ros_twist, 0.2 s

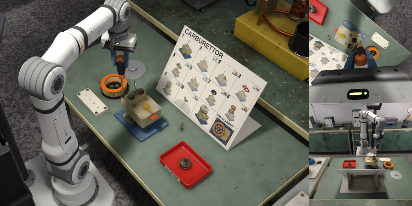R 377 159 284, -1 -1 -100, -68 74 0, 31. Base. Camera -184 -829 1292, 40 55 -73, 81 -58 0

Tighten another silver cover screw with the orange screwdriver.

twist: {linear: {x: 0.001, y: 0.001, z: 0.004}, angular: {x: 0.00, y: 0.00, z: 2.01}}
gripper: {position: 0.000}
cmd_vel: {linear: {x: 0.000, y: 0.000}, angular: {z: 0.00}}
